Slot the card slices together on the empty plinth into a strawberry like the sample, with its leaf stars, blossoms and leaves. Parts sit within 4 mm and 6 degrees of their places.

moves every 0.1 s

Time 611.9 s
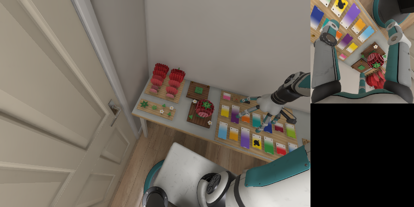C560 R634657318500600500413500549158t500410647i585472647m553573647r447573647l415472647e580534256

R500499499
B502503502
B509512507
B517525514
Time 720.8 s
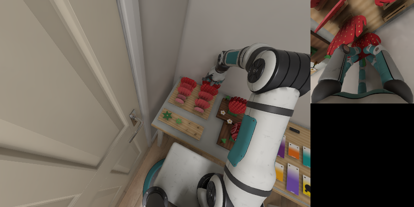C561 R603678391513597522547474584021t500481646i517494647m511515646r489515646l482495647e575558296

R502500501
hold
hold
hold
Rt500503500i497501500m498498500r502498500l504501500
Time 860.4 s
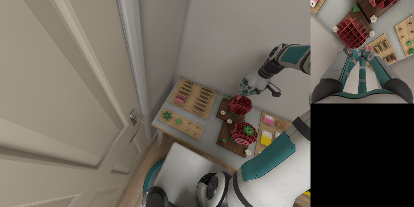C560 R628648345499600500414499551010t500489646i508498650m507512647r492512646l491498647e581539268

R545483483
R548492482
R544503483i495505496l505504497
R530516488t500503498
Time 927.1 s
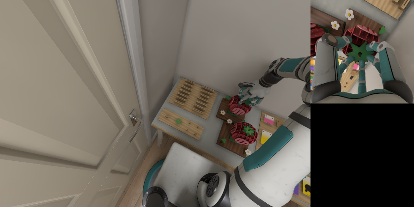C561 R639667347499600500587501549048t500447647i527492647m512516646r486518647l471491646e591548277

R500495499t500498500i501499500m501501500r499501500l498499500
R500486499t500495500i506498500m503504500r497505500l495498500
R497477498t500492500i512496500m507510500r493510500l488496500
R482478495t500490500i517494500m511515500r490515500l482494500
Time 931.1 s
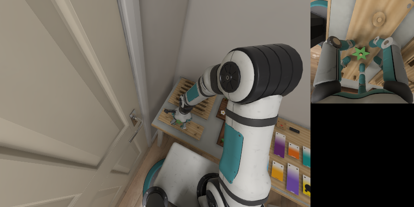C560 R544703329500600500586500551066t500459646i539487646m524534646r476533646l460487646e550548287

Rt500504500i496501500m498497500r503497500l503501500
Rt500503501i496501501m498497501r502497501l503501501
Rt500504501
Rt500504500i495502500m498497500r503496500l503501500
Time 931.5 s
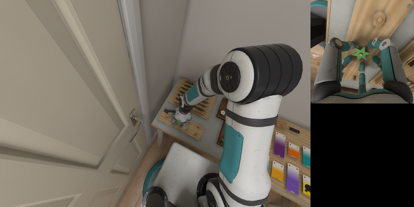C560 R544703329500600500586500551057t500463647i534489647m522530647r479529647l464488646e550548287

Rt500505500i494502500m497496500r503496500l504502500
Rt500506500i494502500m497496500r503495500l504502500
Rt500501500i495502500m497496500r503496500l504501500
Rt500500499i494502500m497496500r503496500l504501500
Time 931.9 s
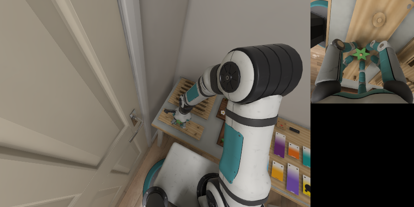C560 R544703329500600500586500551049t500465647i528491647m519526647r482524647l468490646e551548287

Ri494502500m497496500r503496500l504501500
Ri494502500m497496500r503496500l504501500
Ri494502500m497496500r503496500l504501500
Ri494502499m497496500r503495500l504501500
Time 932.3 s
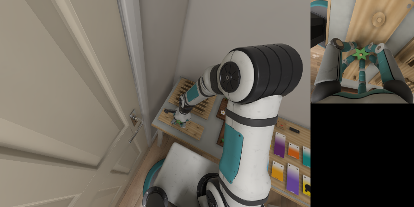C560 R544703329500600500586500551042t500465647i522493647m516522647r485520647l472491646e550548287

Ri499500499m497496500r503495500l504502500
Rm497496500r503495500l499500500
Rm497496500r504495500l499499500
Rm497496500r504495500
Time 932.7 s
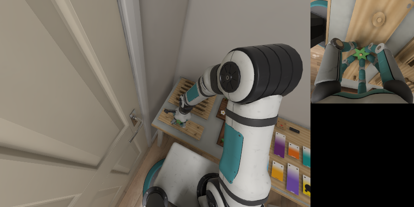C560 R544703329500600500586500551034t500465647i522493646m512517647r489515647l472491647e550548287

Rm497496500r504495499
Rm497495500r501499499
Rm497495500
Ri498500499m499498498r502497498l502501499
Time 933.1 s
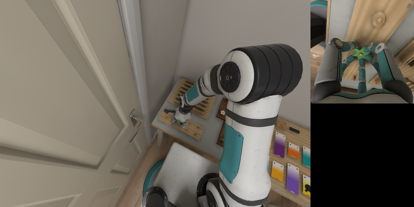C560 R544703329500600500586500551031t500464647i522493646m510514648r490514647l472491647e550548287

Rt500505499i495502498m497496497r505493497l506502498
Rm497497497
Ri496501498m497498498
R501497499l502500499
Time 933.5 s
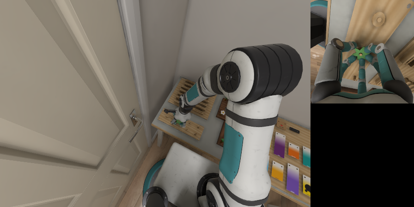C560 R544703329500600500586500551029t500464647i520494646m510513646r490513647l476493646e550548287

R501488499500499500500
R503476499500498500500i497501499r505495496
R513467501500496500500
R525463504500494500500
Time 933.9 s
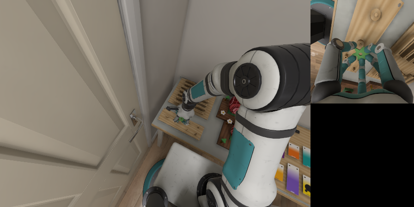C560 R548692329500600500584500555029t500464647i520493646m510513646r490512647l476493645e553542280

R534465506500493500500
R539468507500493500500l501498500
R542471508500493500500
R544473508500493499500
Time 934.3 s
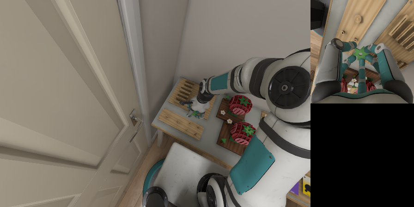C560 R566678333499600501577500564029t500464647i520493646m510513646r490512647l476492645e561536270

R545475507500493499500
R545477508500492500500
R546478508500492500500t500505498m498499499r506496497
R547479508500493499500
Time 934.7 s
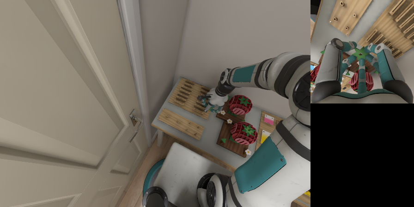C560 R586668337499600501569500572029t500464647i520493646m510513646r490513647l476492645e567535266

R547480508500493499500
R547481508500493499500
R547482508500493499500
R548483508500493499500
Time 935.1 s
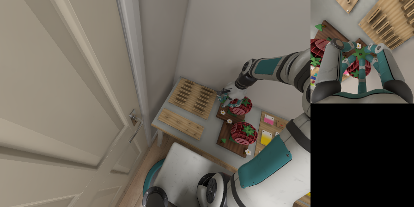C560 R604661340500600500562500579029t500464647i520493646m510513646r491513647l476492645e573536266

R549485508500493500500
R549487509500493500500
R547490508500493499500
R544493507500494499500
